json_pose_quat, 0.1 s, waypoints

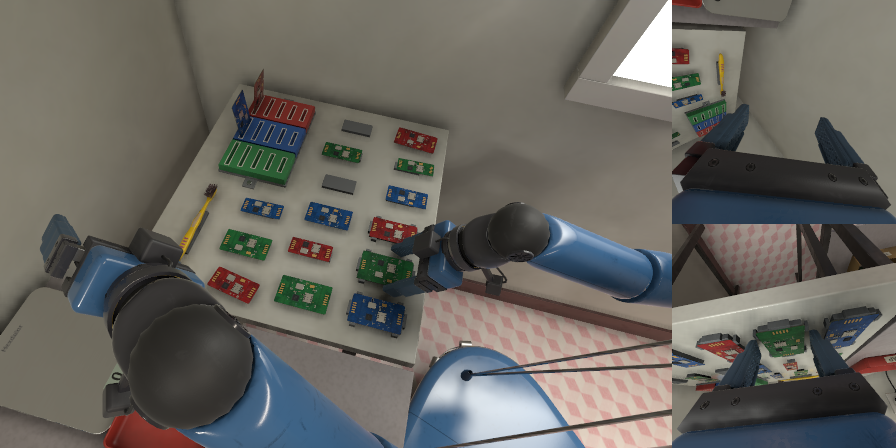R 414 -65 20, 55 18 -82, -32 95 0, 69. L 653 217 266, 85 -21 -48, 52 44 73, 94. Base. Camera 363 282 653, 25 -48 -84, -84 -54 6
{"right": {"position": [0.414, -0.065, 0.020], "rotation": [0.298, -0.153, 0.941, 0.047], "gripper": 0.069}, "left": {"position": [0.653, 0.217, 0.266], "rotation": [0.474, 0.496, 0.704, 0.183], "gripper": 0.094}, "base": [0.000, 0.000, 0.000]}

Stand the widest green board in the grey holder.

{"right": {"position": [0.413, -0.065, 0.021], "rotation": [0.297, -0.148, 0.942, 0.051], "gripper": 0.047}, "left": {"position": [0.653, 0.217, 0.267]}}
